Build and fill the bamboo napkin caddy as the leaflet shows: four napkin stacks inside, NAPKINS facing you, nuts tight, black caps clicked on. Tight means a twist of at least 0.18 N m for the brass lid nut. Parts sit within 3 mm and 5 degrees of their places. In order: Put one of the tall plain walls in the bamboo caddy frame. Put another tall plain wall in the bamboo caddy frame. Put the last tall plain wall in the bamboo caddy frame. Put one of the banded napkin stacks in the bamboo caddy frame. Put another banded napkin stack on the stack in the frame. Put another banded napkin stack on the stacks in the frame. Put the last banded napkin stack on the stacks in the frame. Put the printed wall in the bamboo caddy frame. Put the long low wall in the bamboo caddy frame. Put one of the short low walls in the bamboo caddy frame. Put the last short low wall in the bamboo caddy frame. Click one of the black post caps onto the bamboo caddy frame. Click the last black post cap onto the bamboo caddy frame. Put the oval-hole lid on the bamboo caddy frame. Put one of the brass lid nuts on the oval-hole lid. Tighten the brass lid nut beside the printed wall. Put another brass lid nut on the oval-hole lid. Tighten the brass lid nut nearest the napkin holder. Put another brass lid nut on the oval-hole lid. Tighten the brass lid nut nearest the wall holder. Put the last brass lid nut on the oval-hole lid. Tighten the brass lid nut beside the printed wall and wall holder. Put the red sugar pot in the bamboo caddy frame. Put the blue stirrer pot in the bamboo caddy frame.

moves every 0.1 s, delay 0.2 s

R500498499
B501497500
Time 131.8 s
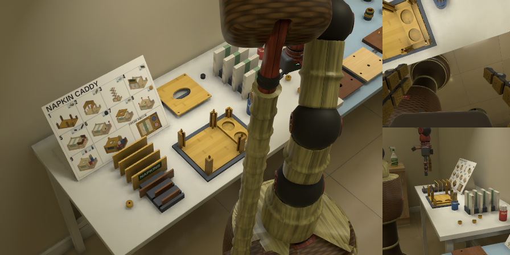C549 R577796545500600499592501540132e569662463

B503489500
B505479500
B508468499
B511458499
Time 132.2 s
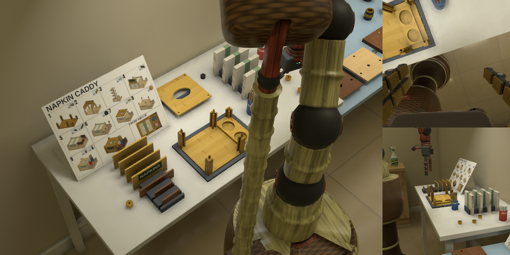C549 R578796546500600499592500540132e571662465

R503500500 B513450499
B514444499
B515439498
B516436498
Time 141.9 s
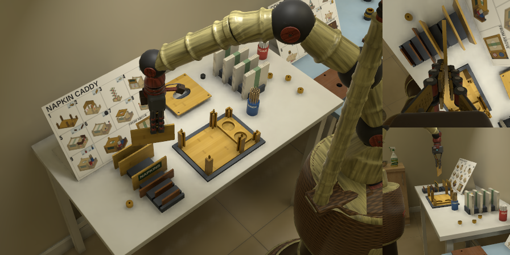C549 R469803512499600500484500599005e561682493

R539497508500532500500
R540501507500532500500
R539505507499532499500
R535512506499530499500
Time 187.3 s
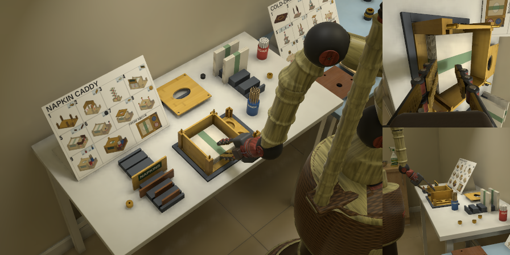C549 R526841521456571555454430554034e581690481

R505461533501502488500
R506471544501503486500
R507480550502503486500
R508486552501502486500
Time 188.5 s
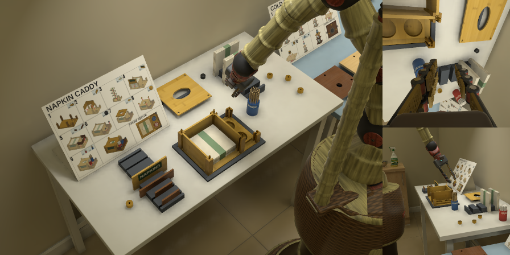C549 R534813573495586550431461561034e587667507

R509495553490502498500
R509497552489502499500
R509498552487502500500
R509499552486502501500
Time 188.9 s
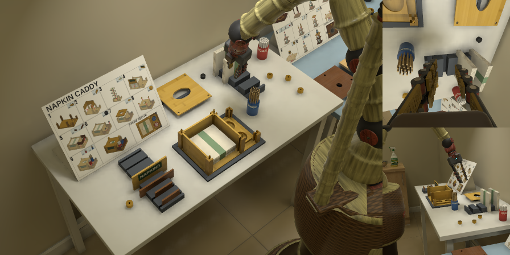C549 R537812596502593537431474568034e587670521

R508500552486502502500
R508503550486503502500
R508506547487503502500
R507514536490502502500
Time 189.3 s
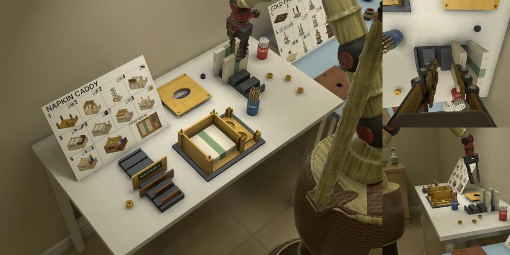C549 R539812619502599516434489574034e587680540

R504524519495501502500
R502529505499500501500
R501526499
R501518498
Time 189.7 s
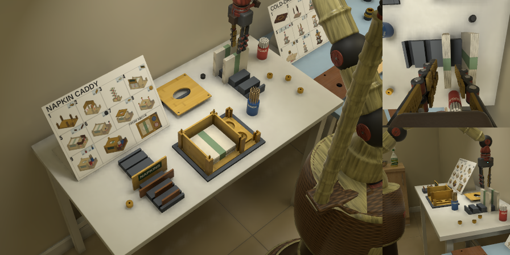C549 R541819635500600500436500577034e586695556

hold
R502500500
hold
hold
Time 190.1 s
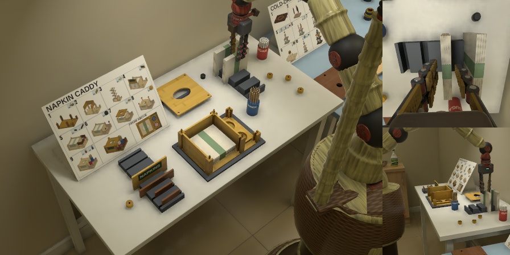C549 R541828635500600500436500577034e585699559

R501499499500500500466
R500499499
hold
hold
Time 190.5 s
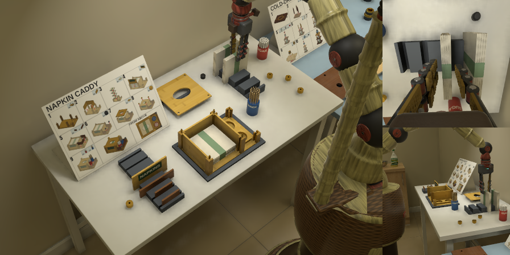C549 R541828635500600500436500577034e585699559

hold
hold
hold
R501495500
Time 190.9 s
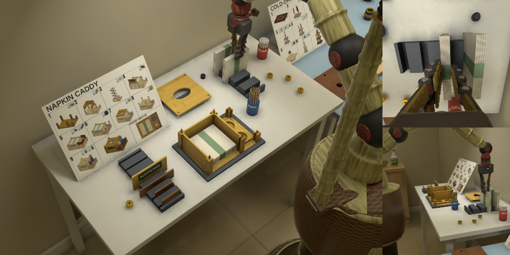C549 R541828635500600500436500577017e585699559

R501481500
R502464499
R502450498
R501445496
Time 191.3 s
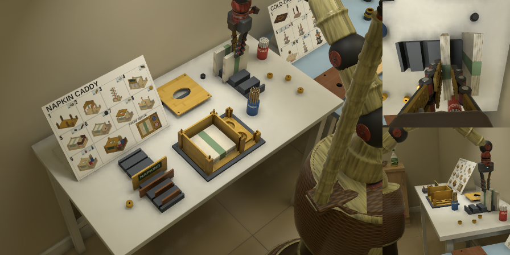C549 R541823635500600501436500577016e585698558

R499447488503500499500
R498454477507499499500
R496467463511498498500
R494479452513497498500
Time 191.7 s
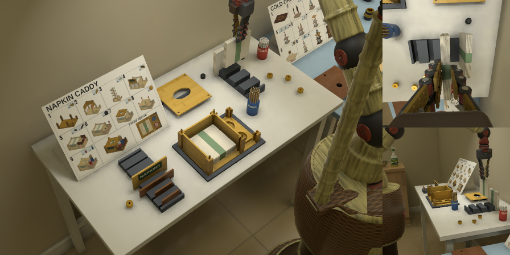C549 R541802632500600504436497577016e589687549

R493491447515497498500
R493497448515497498500
R493502448514498499500
R493503448514498501500e500484465
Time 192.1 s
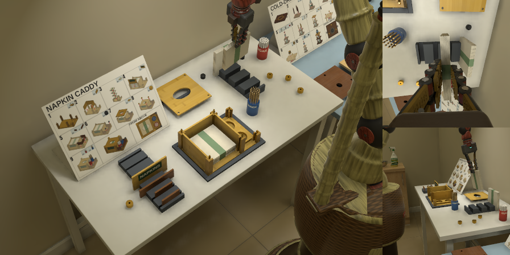C549 R538794611502597526433482572016e592671528

R493504447514497503500e500486467
R493505446513497505500e500490469
R494507447512498506500e499495471
R494508449512498508500
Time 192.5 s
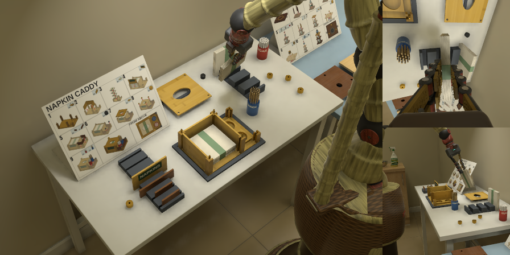C549 R535797589499588547430466563016e594662511

R493510451512497510500
R494512452512497512500
R494513454511497514500
R494514456509497515500
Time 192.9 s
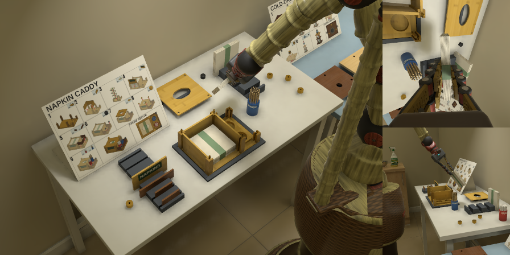C549 R531801567486577563434446552016e595661498

R495515459508496516500
R495515463507496517500
R495515465506496517500
R495515465506496517500
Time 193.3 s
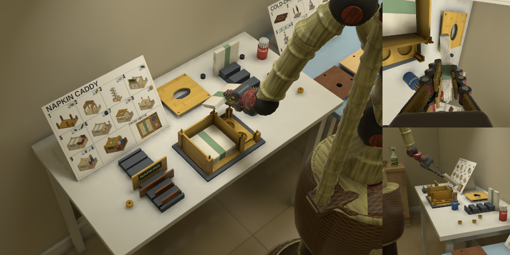C549 R529808549467561572446425539016e591667490

R495515465507496518500
R495516466507496518500
R496521468506496516500
R497528471506496515500
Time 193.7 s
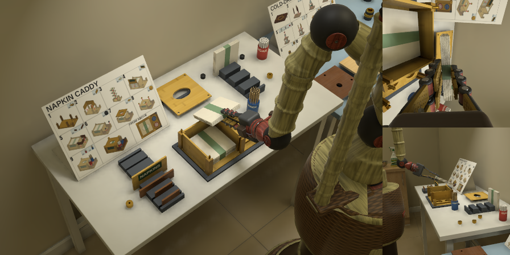C549 R526815534449543575465411528016e581680482

R499536480504497511500
R500541490502499506500
R501537497
R503530500
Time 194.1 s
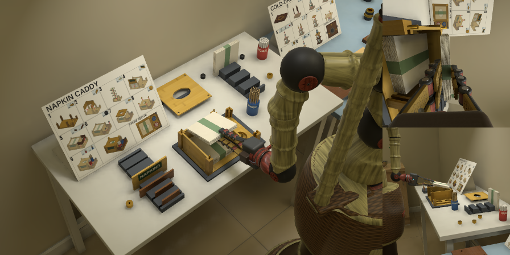C549 R524828523439527575482404520016e565703471

R503517500
Re526506504
Re530499503
Re525499504
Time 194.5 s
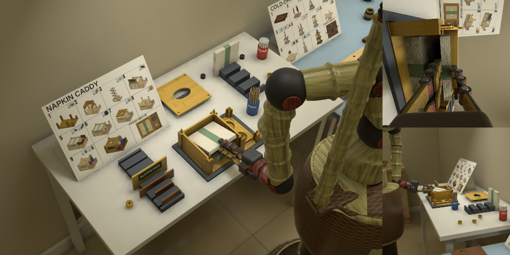C549 R524839523439526575483403520016e557718469

R501499500
hold
hold
R500499500
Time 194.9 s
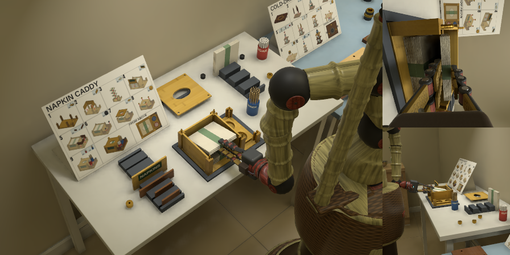C549 R525839523439526575483404520016e559717469

R499498500500499499500
hold
hold
R501499499500500500500
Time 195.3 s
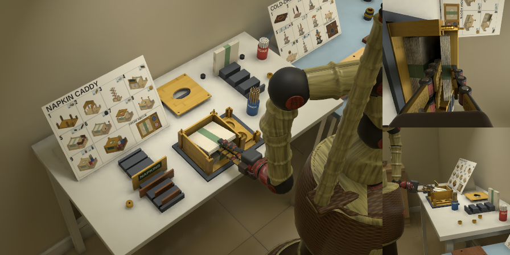C549 R524839523439526574482404520016e559717470

hold
R501499499500500500518
hold
hold
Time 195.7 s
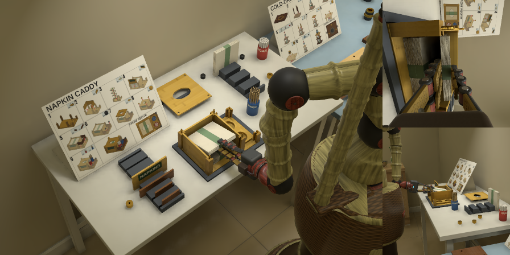C549 R524839523439526575483403519016e559718470

hold
hold
hold
hold
hold
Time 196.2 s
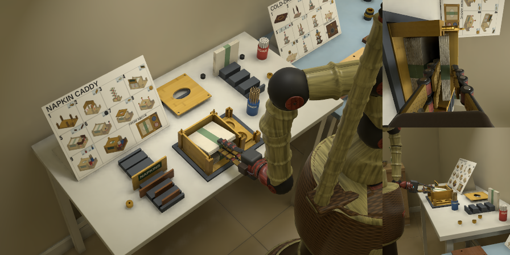C549 R524840523439526574482404520024e559718470

hold
R501498500497500497500
R501498500492500494500
R501498500488500491500
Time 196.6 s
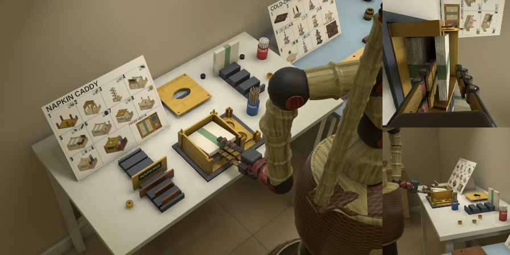C549 R524840523439526574482404520034e559717470

R502499500487500489500
R502499498486500488500
R504499496485500488500
R505499494485500488500
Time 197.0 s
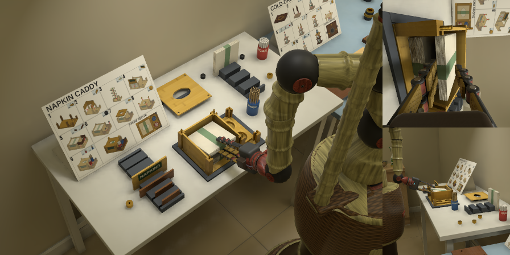C549 R524840523443545569471410534034e564705475

R507499493486500488500
R504500495491500492500
R501501500496500497500
R499501504
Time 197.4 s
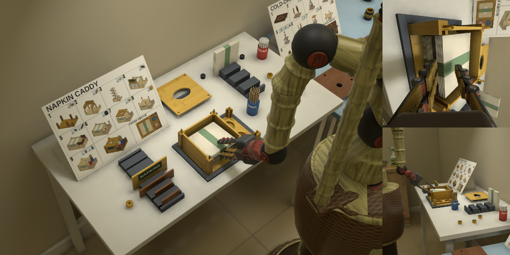C549 R526840521453567557456426551034e572690480

R498499505
R498498504
R499498503
hold
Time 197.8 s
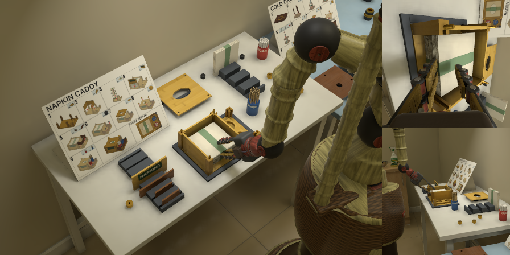C549 R525841522455571555454429554034e573689483

R501497500
R504485496500501499500
R507470493500501497500
R507459503501501494500
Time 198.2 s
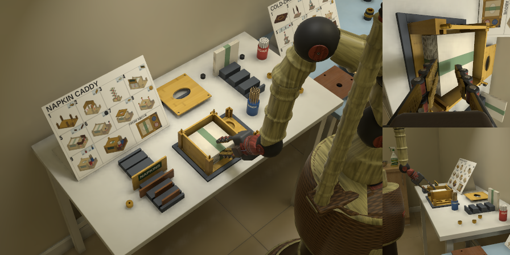C549 R525841523455571555454429554034e573689483

R505455519501501490500
R503462537501502487500
R503473548502502486500
R503483554502502486500
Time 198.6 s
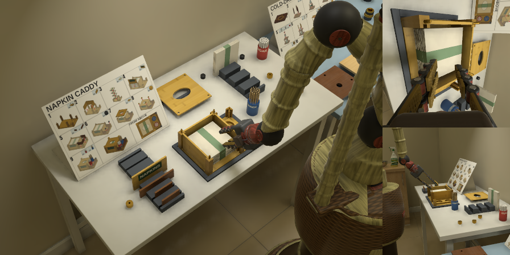C549 R527826525462574556448433554034e584675483

R504486555501502487500
R505487556500502488500
R505488556499502489500
R505490556498502491500
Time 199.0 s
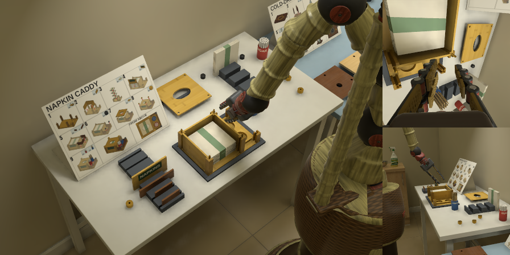C549 R527818547479579557437444554034e585668493

R505491556497502492500
R505491556496502493500
R504492555494502494500
R504494555493502495500
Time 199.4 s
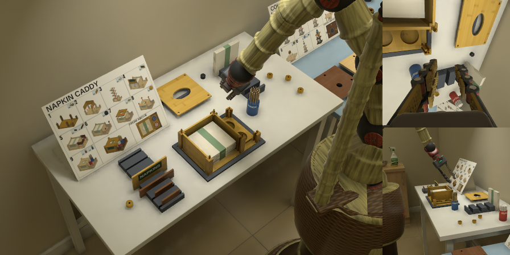C549 R529814571493584554431457558034e584668506

R504495556492502496500
R504495556491502497500
R504496555490502499500
R504498554488502500500
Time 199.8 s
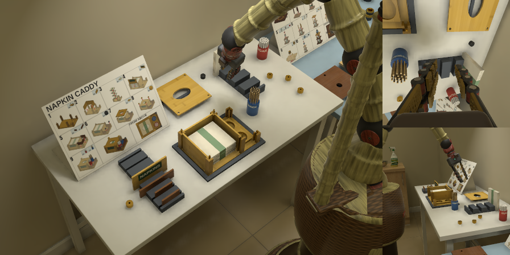C549 R530812595501590544430469565034e583671520

R504499554487502501500
R504500554487502502500
R504500554487502502500
R504502552486502502500
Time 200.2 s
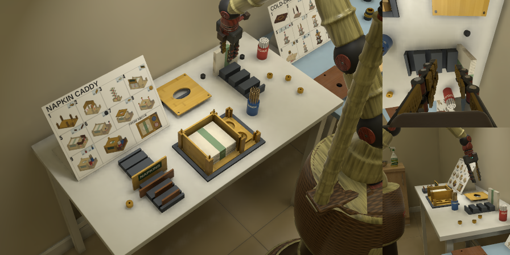C549 R530812619503597526432483572034e582681537

R503506549487502503500
R503517535491502502500
R503527517496501501500
R502529504
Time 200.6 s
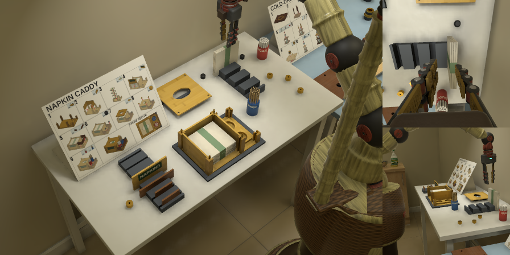C549 R531814642501600504435498576034e581700558

R502525499
R502516498
hold
hold
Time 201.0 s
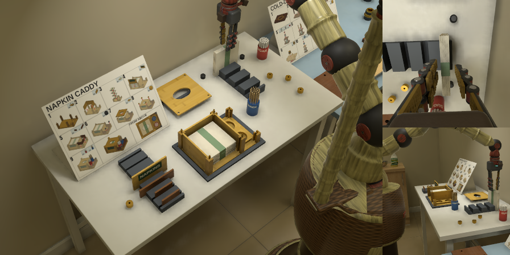C549 R531825647500600500436500577034e580711564

hold
R501498499
hold
hold
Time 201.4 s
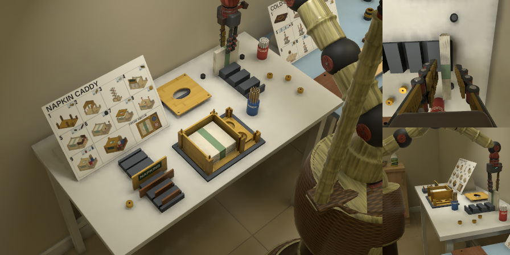C549 R531827647500600500436500577034e580711565

R501498499
hold
hold
R502498499500500500466
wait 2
R501498499
hold
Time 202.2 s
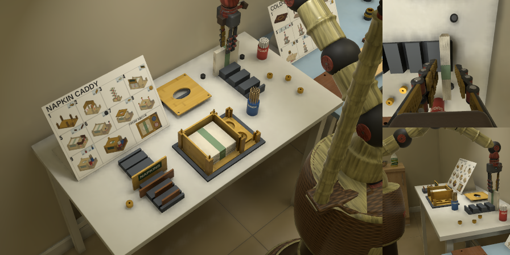C549 R531828647501600500436500577034e580711565

hold
hold
hold
R502497499
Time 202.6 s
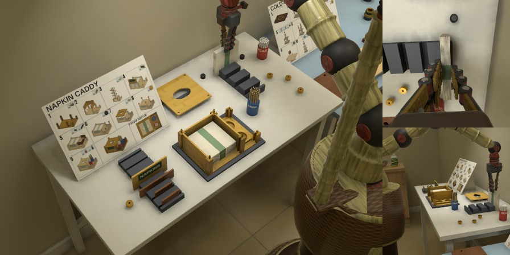C549 R531827647501600500436500577017e580711565

R501483499
R501466499
R501451498
R502446496501500500500
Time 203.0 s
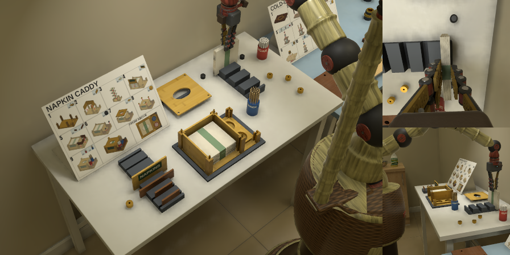C549 R531823647500600501436500577016e580710564

R501446489503499500500
R500451478505499499500
R499464464509499498500
R499478453512498498500
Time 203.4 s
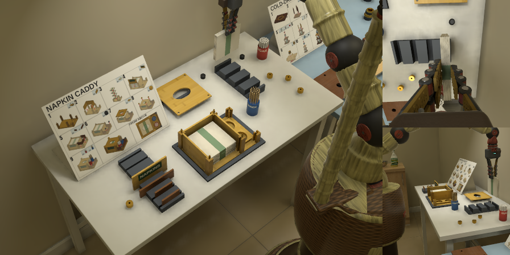C549 R531802644500600504435497576016e583698557

R498491447513497498500
R498496446514497498500
R498500446514498498500
R498501446513498499500
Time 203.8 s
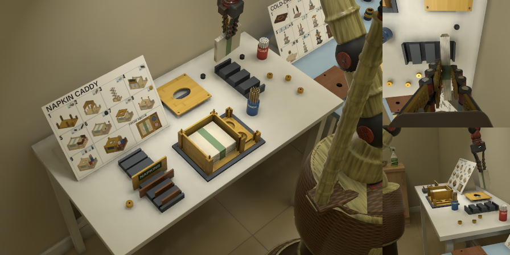C549 R530794623502597523433484572016e586678537

R498503446513498501500
R498504446513498503500
R498505446512498504500
R498506446511498505500e500491472
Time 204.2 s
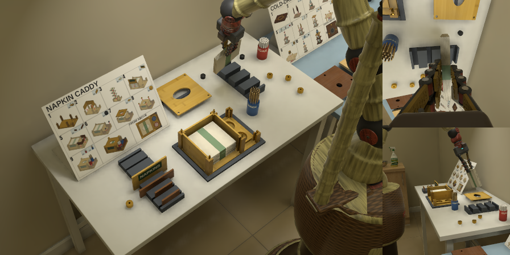C549 R529796600501590544430469565016e589667518

R498508447511497507500e499495475
R498510449511497509500e499499475
R499512450510498511500
R498513451510497513500
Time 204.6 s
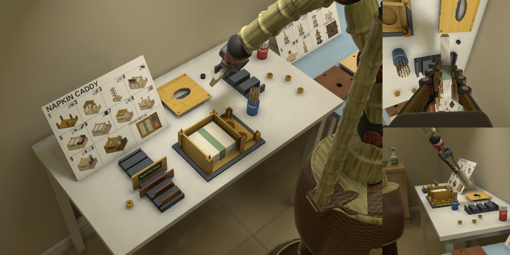C549 R528799577491580559431452555016e591662504

R498513453509497515500
R498515455508496517500
R498515458508496517500
R498516460507496517500
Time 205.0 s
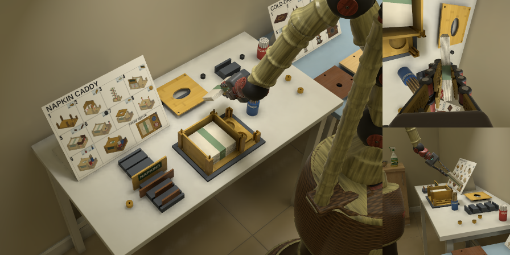C549 R527805557474566570441431543016e590665494

R498516461506496518500
R498516462506496518500
R498516462506496517500
R499518462507496517500
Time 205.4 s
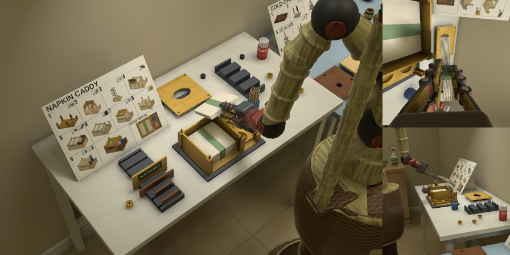C549 R525813539454549574459414532016e581675486

R499525467506497515500
R500535476505497512500
R501537486503498507500
R502533495
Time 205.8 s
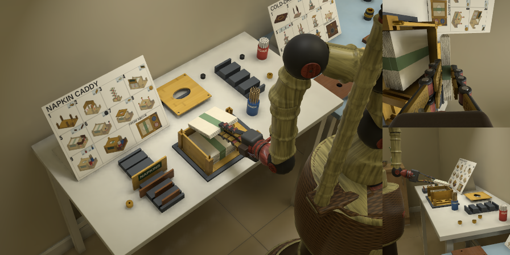C549 R524822524441530575479405522016e565694473

R502521500
Re513509502
R502500499
Re512500501
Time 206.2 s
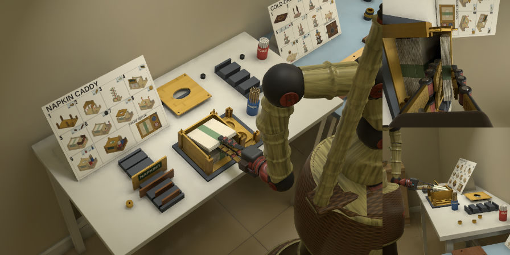C549 R524835522439526575483403519016e555713468

Re508501501
hold
hold
R501498500500500500518
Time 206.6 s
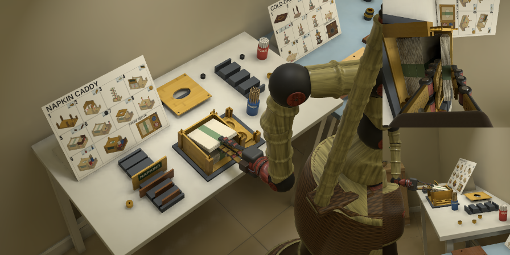C549 R524835522439526575483403520016e559713469

hold
hold
hold
hold
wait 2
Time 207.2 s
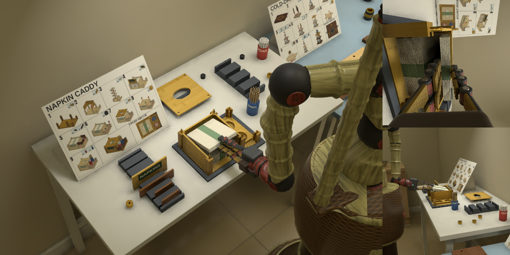C549 R524835522439526575483403520021e559713469

hold
hold
R501499500497500498500
R500499500493500494500
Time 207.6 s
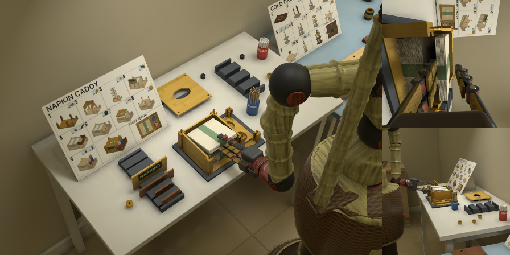C549 R524835522439526575483403520034e559713469

R501498500489500491500
R502498500487500489500
R503498499486500489500
R503499496486500488500
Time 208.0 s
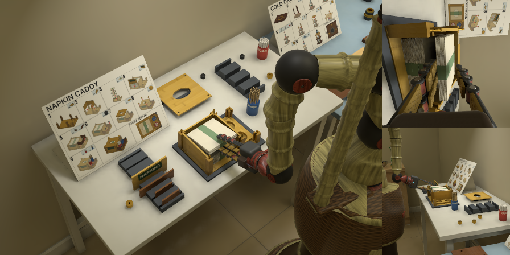C549 R524835522442541571473409531034e562705472

R505499494485500488500
R506499493485500488500
R505500496489500491500
R502501501
